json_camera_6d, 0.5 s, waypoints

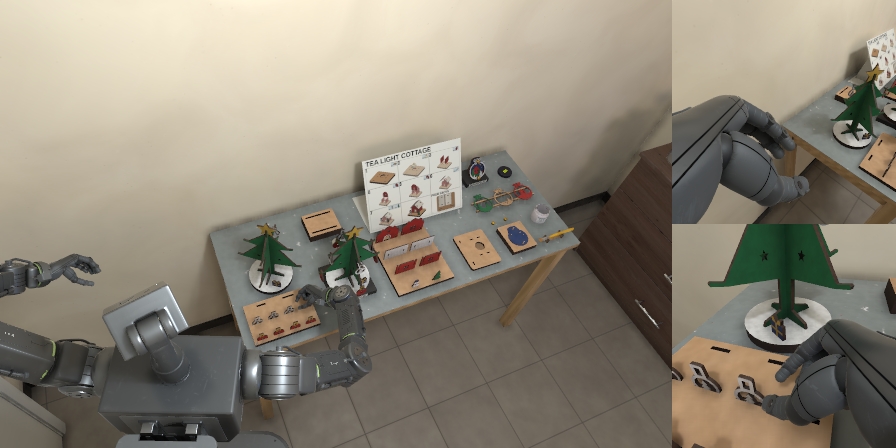R -127 274 1749, -66 62 42, -37 -76 54, 7, tips 12 25 105, 13 53 105, 5 37 62, -8 34 56, -18 33 50. L -657 141 1365, 60 52 61, -9 80 -59, 27, tips 13 -20 105, 18 -59 106, 4 -59 105, -10 -59 102, -23 -61 92. Base. Camera 2436, 5 -59 -80
{"right": {"position": [-0.127, 0.274, 1.749], "rotation": [-0.652, -0.199, -0.732, -0.373, -0.756, 0.538], "gripper": 0.007, "thumb": [0.012, 0.025, 0.105], "index": [0.013, 0.053, 0.105], "middle": [0.005, 0.037, 0.062], "ring": [-0.008, 0.034, 0.056], "little": [-0.018, 0.033, 0.050]}, "left": {"position": [-0.657, 0.141, 1.365], "rotation": [0.794, -0.300, -0.529, -0.093, 0.800, -0.593], "gripper": 0.027, "thumb": [0.013, -0.020, 0.105], "index": [0.018, -0.059, 0.106], "middle": [0.004, -0.059, 0.105], "ring": [-0.010, -0.059, 0.102], "little": [-0.023, -0.061, 0.092]}, "base": [0.000, 0.000, 0.000]}

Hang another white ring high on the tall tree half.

{"right": {"position": [-0.144, 0.295, 1.764], "rotation": [-0.655, -0.194, -0.730, -0.371, -0.759, 0.535], "gripper": 0.008, "thumb": [0.012, 0.025, 0.104], "index": [0.013, 0.054, 0.105], "middle": [0.005, 0.037, 0.062], "ring": [-0.008, 0.034, 0.056], "little": [-0.017, 0.033, 0.050]}, "left": {"position": [-0.657, 0.141, 1.365], "rotation": [0.794, -0.300, -0.529, -0.093, 0.800, -0.593], "gripper": 0.027, "thumb": [0.013, -0.020, 0.105], "index": [0.018, -0.059, 0.105], "middle": [0.004, -0.059, 0.105], "ring": [-0.010, -0.059, 0.102], "little": [-0.023, -0.061, 0.092]}, "base": [0.000, 0.000, 0.000]}
